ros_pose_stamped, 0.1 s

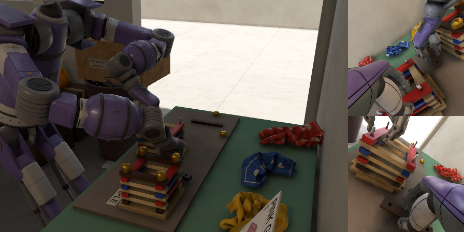R 549 -108 42, 1 0 -100, 21 98 0, 15, tips 15 31 124, 24 61 125, 6 61 125, -10 40 59. L 417 12 115, 0 1 -100, -100 -2 0, 19, tips 15 -29 124, 24 -62 126, 6 -63 125, -10 -42 56. Base. Camera 922 -1007 634, -34 85 -39, 93 37 1
right_pose: {position: {x: 0.5487, y: -0.1081, z: 0.0421}, orientation: {x: 0.104, y: 0.995, z: -0.001, w: 0.003}}
right_gripper: {position: 0.0148}
right_thumb: {thumb_x: 0.0153, thumb_y: 0.0309, thumb_z: 0.1238}
right_index: {index_x: 0.0241, index_y: 0.0605, index_z: 0.1251}
right_middle: {middle_x: 0.0064, middle_y: 0.0609, middle_z: 0.1252}
right_ring: {ring_x: -0.0098, ring_y: 0.0403, ring_z: 0.0590}
left_pose: {position: {x: 0.4168, y: 0.0124, z: 0.1149}, orientation: {x: -0.714, y: 0.700, z: 0.006, w: 0.004}}
left_gripper: {position: 0.0189}
left_thumb: {thumb_x: 0.0145, thumb_y: -0.0288, thumb_z: 0.1243}
left_index: {index_x: 0.0243, index_y: -0.0624, index_z: 0.1257}
left_middle: {middle_x: 0.0062, middle_y: -0.0631, middle_z: 0.1253}
left_ring: {ring_x: -0.0100, ring_y: -0.0418, ring_z: 0.0561}
base: {forward: 0.0000, left: 0.0000, turn_left: 0.000}

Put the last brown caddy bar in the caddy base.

right_pose: {position: {x: 0.5477, y: -0.1061, z: 0.0891}, orientation: {x: 0.104, y: 0.995, z: -0.001, w: 0.002}}
right_gripper: {position: 0.0000}
right_thumb: {thumb_x: 0.0171, thumb_y: 0.0495, thumb_z: 0.1172}
right_index: {index_x: 0.0224, index_y: 0.0509, index_z: 0.1220}
right_middle: {middle_x: 0.0055, middle_y: 0.0522, middle_z: 0.1208}
right_ring: {ring_x: -0.0098, ring_y: 0.0413, ring_z: 0.0570}
left_pose: {position: {x: 0.4184, y: 0.0175, z: 0.1379}, orientation: {x: -0.705, y: 0.710, z: 0.002, w: 0.004}}
left_gripper: {position: 0.0264}
left_thumb: {thumb_x: 0.0145, thumb_y: -0.0238, thumb_z: 0.1243}
left_index: {index_x: 0.0243, index_y: -0.0684, index_z: 0.1257}
left_middle: {middle_x: 0.0063, middle_y: -0.0681, middle_z: 0.1253}
left_ring: {ring_x: -0.0100, ring_y: -0.0418, ring_z: 0.0581}
base: {forward: -0.0001, left: 0.0000, turn_left: 0.000}
